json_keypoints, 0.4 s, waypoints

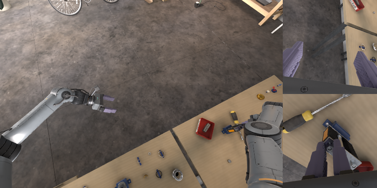R 312 -729 149, 0 0 -100, -97 26 0, 16. L 462 171 261, -4 -80 -59, -89 -24 38, 94. Base. Camera 219 -2 971, 40 -2 -92, -4 -100 0
{"right": {"points": [312.2, -729.5, 268.6, 329.5, -734.1, 148.6, 294.7, -724.8, 148.6]}, "left": {"points": [466.3, 267.2, 331.8, 411.1, 157.0, 282.1, 513.0, 184.4, 239.0]}, "base": [0.0, 0.0, 0.000]}

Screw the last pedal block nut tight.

{"right": {"points": [311.5, -729.2, 268.4, 328.5, -723.4, 148.4, 294.5, -735.3, 148.4]}, "left": {"points": [466.3, 266.9, 331.7, 411.1, 156.8, 281.9, 513.0, 184.1, 238.8]}}
